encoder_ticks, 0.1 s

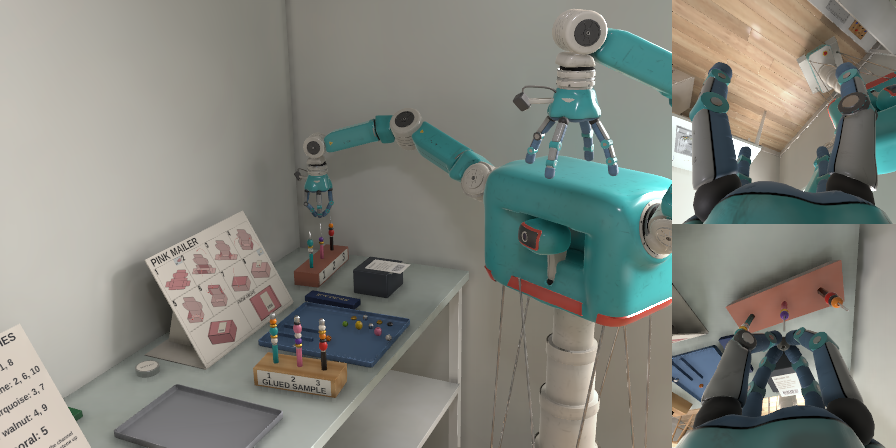R joints 28 113 -63 58 -52 76 -15, 224 -799 1017, 0 0 -100, -85 52 0, 10, tips 0 -12 123, 12 0 123, 0 11 123, -12 0 123. L joints 150 61 -115 64 -42 115 -46, 401 290 1399, 1 0 -100, 25 -97 1, 126, tips 0 73 123, 73 0 123, 0 -73 123, -73 0 123. Torso joints 462. Base. Camera 1399 1105 1713, -52 -80 -31, -83 55 -4
2372,3331,1332,2708,1457,2909,1879,10,0,-12,123,12,0,123,0,11,123,-12,0,123,3755,2739,735,2782,1575,3360,1529,126,0,73,123,73,0,123,0,-73,123,-73,0,123,462,0,0,2048

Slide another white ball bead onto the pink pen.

2362,3323,1322,2712,1466,2888,1877,0,0,-2,117,-2,-2,115,0,-4,114,1,-2,116,3755,2740,735,2782,1575,3360,1529,126,0,73,123,73,0,123,0,-73,123,-73,0,123,462,0,0,2048
